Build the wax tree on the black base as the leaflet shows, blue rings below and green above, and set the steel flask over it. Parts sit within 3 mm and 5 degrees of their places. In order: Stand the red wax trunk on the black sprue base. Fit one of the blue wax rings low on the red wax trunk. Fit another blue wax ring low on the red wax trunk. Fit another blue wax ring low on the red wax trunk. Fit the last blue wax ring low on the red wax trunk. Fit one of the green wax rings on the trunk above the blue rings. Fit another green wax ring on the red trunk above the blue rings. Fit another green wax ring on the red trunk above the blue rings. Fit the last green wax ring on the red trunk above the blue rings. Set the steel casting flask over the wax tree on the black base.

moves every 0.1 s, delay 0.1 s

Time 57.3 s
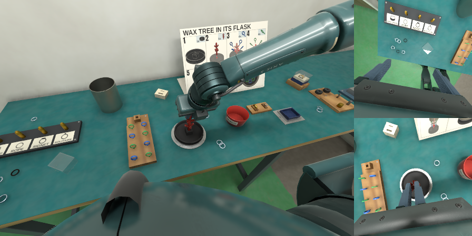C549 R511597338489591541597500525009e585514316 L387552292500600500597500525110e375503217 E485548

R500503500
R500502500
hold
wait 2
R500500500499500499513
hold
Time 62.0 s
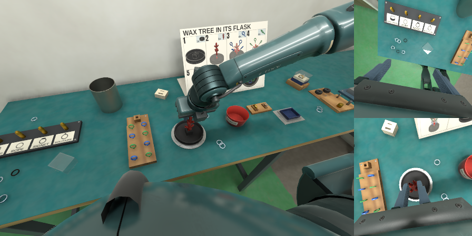C549 R511598338490591540597500525022e585516316 L387552292500600500597500525110e375503217 E485548

hold
R500499500
R500491500
R499482499500499500500
R492477495500493500500
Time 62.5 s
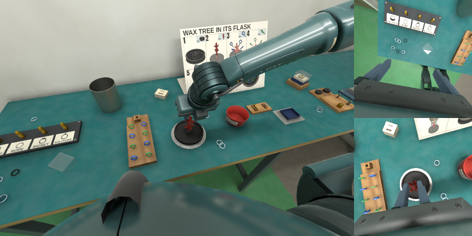C549 R511595338489591540597500526022e585515316 L387552292500600500597500525110e375503217 E485548

R483479491501485501500
R473492484501475502500
R465506479501467502500e490502506
R462512477501464503500e485505508
R462512476501464503500e483507509
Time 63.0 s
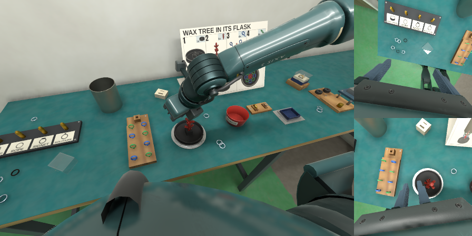C549 R498591330471590533577501564022e584512316 L387552292500600500597500525110e375503217 E485548

R463512475501464503500e480508510
R463512475501464503500e477508510
R464512475501464503500e473508509
R465512475501464503500
R466512475501465503500
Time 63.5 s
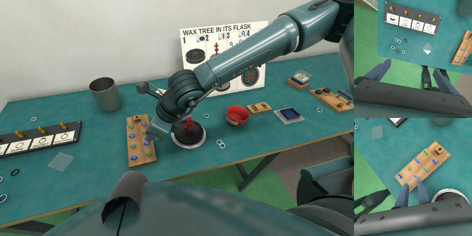C549 R477597316453588507519502598022e572516321 L387552292500600500597500525110e375503217 E485548

R469512477501468502500
R478515484501476502500
R488517490501486502500
R495514496501494501500
R499509499
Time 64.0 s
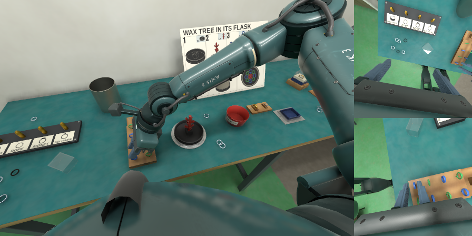C549 R465606307451586487475500597022e559525325 L387552292500600500597500525110e375503217 E485548

R500504500
hold
hold
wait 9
R500506501500500500491
R500512501
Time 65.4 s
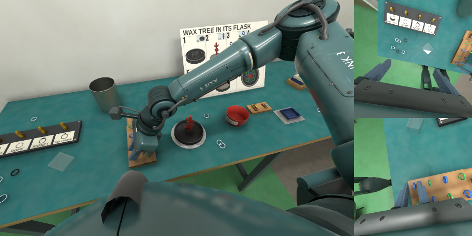C549 R464607307451586488475500597022e558526325 L387552292500600500597500525110e375503217 E485548

R500514500
R501513500
R501510501
R500505500
R500502500
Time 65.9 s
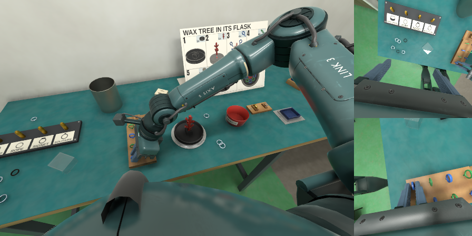C549 R465614307451587488475500597013e557530326 L387552292500600500597500525110e375503217 E485548

Re499497500
hold
hold
hold
R500500500500500500493
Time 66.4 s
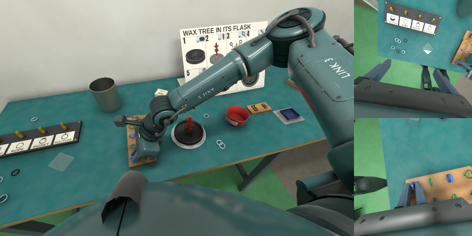C549 R465615307451586488475500597013e556530326 L387552292500600500597500525110e375503217 E485548

hold
hold
hold
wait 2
R500493500
R501486501
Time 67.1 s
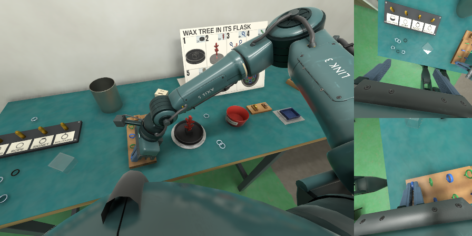C549 R465615307451586488475500597005e556530326 L387552292500600500597500525110e375503217 E485548

R504478504498500499500
R509473509495500498500
R521480520489500497500
R531490529484500496500
R536495533482500496500
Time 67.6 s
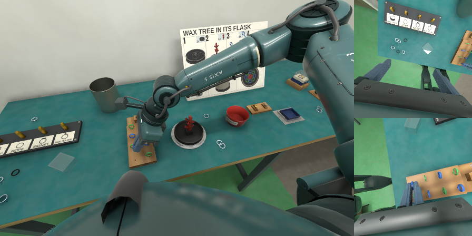C549 R470604312454587480475509597005e565528325 L387552292500600500597500525110e375503218 E485548

R537495534481499496500
R536495533481499495500
R536495533482500495500
R536495534482500495500
R536495534482500495500
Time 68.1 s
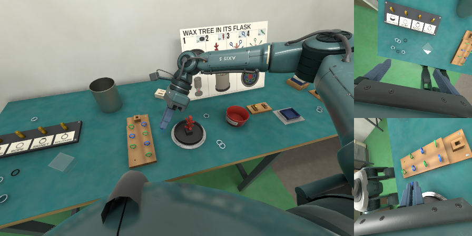C549 R490601330460577451477544587005e576539323 L387552292500600500597500525110e375503217 E485548

R535496532482499495500
R532497529484499495500
R522505518489500496500
R512513507494500497500
R505513499
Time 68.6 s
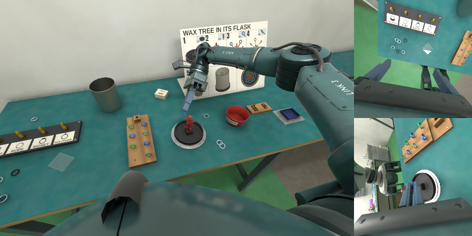C549 R508599346465562429481569570005e568546325 L387552292500600500597500525110e375503217 E485548

R502509497
hold
R500501499
hold
hold
